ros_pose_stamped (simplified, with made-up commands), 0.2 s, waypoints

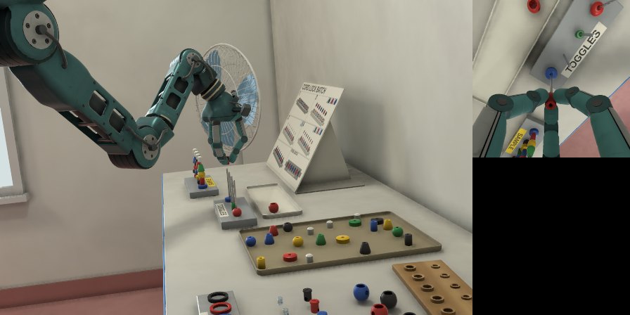R 485 313 911, 1 0 -100, -100 7 -1, 9, tips 0 -13 152, 10 6 152, -12 7 152. Base. Camera 182 -1030 1163, 23 96 -18, 96 -25 -9
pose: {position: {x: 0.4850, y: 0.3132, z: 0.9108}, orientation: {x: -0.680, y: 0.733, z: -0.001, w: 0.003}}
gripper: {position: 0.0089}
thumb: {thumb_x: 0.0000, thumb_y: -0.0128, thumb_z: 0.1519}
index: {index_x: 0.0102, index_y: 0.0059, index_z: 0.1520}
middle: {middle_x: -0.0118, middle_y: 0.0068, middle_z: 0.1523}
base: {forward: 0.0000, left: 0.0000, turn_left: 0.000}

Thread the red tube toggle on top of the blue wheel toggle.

pose: {position: {x: 0.4841, y: 0.3130, z: 0.9037}, orientation: {x: -0.680, y: 0.733, z: -0.004, w: 0.003}}
gripper: {position: 0.0000}
thumb: {thumb_x: 0.0000, thumb_y: -0.0047, thumb_z: 0.1479}
index: {index_x: 0.0011, index_y: -0.0002, index_z: 0.1469}
middle: {middle_x: -0.0018, middle_y: -0.0012, middle_z: 0.1463}
base: {forward: -0.0001, left: 0.0000, turn_left: 0.000}
